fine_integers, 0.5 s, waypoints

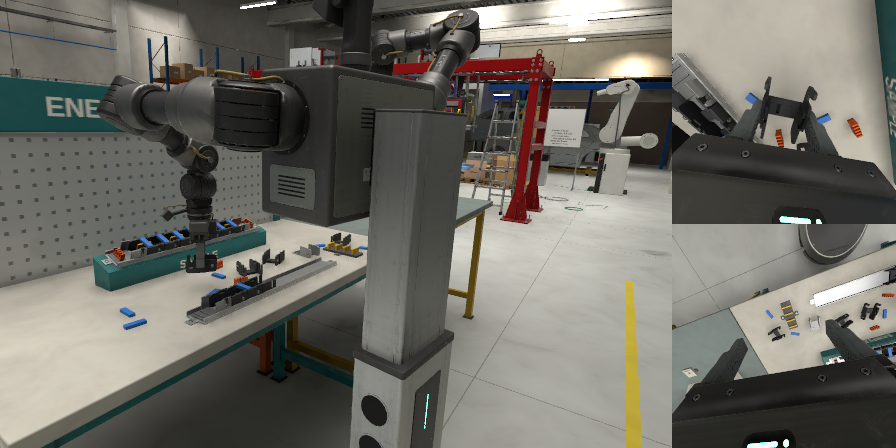R 326 -491 444, 0 0 -100, 0 100 0, 110. L 503 81 89, 0 0 -100, 82 -58 0, 57. Base. Camera -505 712 476, 62 -75 -23, -76 -64 4
32594,-49059,44410,2,-31415,-6,11000,50348,8074,8876,27883,14427,29,5690,0,0,0

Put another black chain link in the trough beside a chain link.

32579,-49057,44374,7,-31414,-8,11000,46540,3756,9049,31184,3684,39,4792,6,0,-1
